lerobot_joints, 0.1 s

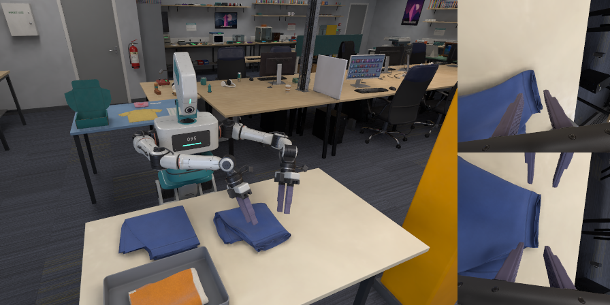R joints 97 -5 -90 53 -100 68 -35, 644 111 877, 44 23 -86, 88 3 46, 44. L joints 79 51 -64 83 -96 73 -63, 636 271 876, 46 -31 -83, 88 4 47, 44. Torso joints 215. Base. Camera 1405 -305 1635, -82 34 -46, 37 93 1
{"right_j1.pos": 97.2, "right_j2.pos": -5.3, "right_j3.pos": -90.0, "right_j4.pos": 52.6, "right_j5.pos": -99.8, "right_j6.pos": 67.9, "right_j7.pos": -34.6, "right_grip.pos": 35, "left_j1.pos": 79.1, "left_j2.pos": 51.2, "left_j3.pos": -63.7, "left_j4.pos": 82.7, "left_j5.pos": -96.1, "left_j6.pos": 73.4, "left_j7.pos": -63.5, "left_grip.pos": 35, "t1.pos": 215.4, "forward.pos": 0.0, "left.pos": 0.0, "turn_left.pos": 0.0}

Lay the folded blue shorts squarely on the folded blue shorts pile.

{"right_j1.pos": 97.9, "right_j2.pos": -1.7, "right_j3.pos": -89.6, "right_j4.pos": 60.4, "right_j5.pos": -98.3, "right_j6.pos": 71.7, "right_j7.pos": -30.3, "right_grip.pos": 38, "left_j1.pos": 80.0, "left_j2.pos": 52.7, "left_j3.pos": -64.3, "left_j4.pos": 86.7, "left_j5.pos": -95.5, "left_j6.pos": 77.9, "left_j7.pos": -60.3, "left_grip.pos": 38, "t1.pos": 215.4, "forward.pos": 0.0, "left.pos": 0.0, "turn_left.pos": 0.0}
